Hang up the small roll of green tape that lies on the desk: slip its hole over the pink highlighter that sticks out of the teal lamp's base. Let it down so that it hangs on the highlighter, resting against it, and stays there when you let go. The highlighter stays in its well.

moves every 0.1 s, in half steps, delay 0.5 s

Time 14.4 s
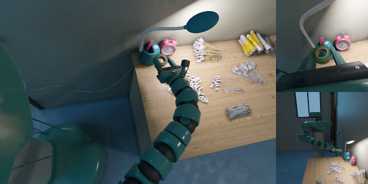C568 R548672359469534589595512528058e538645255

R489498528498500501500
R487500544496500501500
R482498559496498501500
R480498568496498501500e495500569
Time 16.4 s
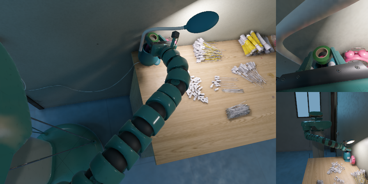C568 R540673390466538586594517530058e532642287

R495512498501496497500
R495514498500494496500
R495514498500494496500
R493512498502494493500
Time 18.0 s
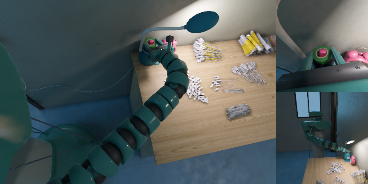C568 R537681388459540582590500544058e532651290

R497498497
hold
hold
hold
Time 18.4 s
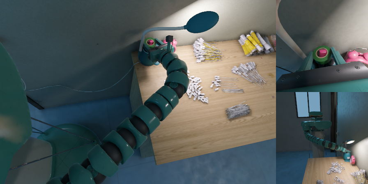C568 R537681388459540582590500545058e532651290

R497500499500500500510
R497502499500500500505
hold
hold
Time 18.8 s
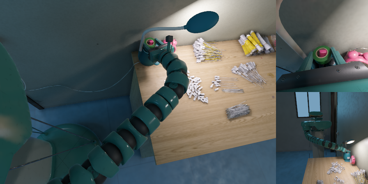C568 R537680388459540582590500544058e532652289

hold
hold
hold
hold
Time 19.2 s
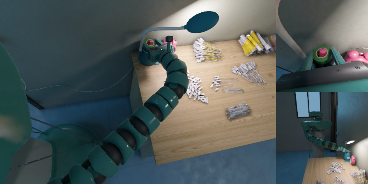C568 R537681388459540582590500544062e532652289

R499498496
R502498493
R506498487
R508498477
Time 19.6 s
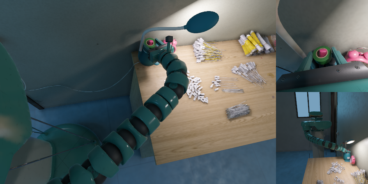C568 R537681388459540582590500544063e532652289

R514494464e511536472
R522492453502500499540e513540463
R530488439502500499540e521534455
R535486426500498500540
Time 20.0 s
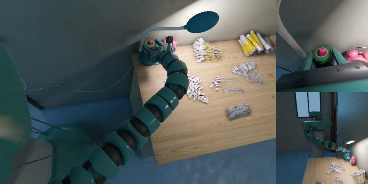C568 R537681387459541582590500544063e532653289

R537480421500498500540
R536478421500498500540
R530482434500500500524
R520484453
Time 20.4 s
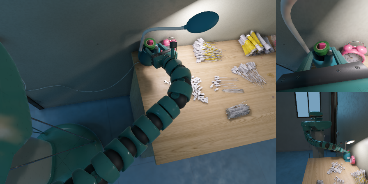C568 R542680377460540582590499544063e535661280

R510490477
R505496490
hold
hold
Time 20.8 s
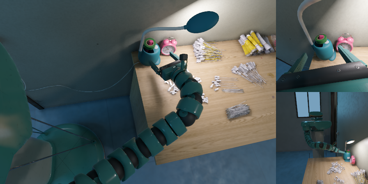C568 R550676361460541582590499544105e540665269

hold
hold
hold
hold
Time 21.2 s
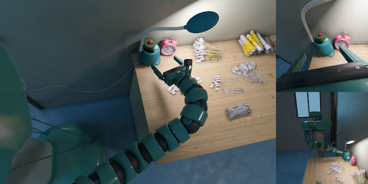C568 R552675358460540582590499544110e541664267

R497498503
hold
hold
hold
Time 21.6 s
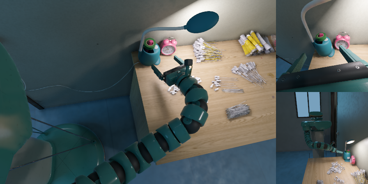C568 R552675358460540582590499545110e541664267

hold
hold
hold
hold
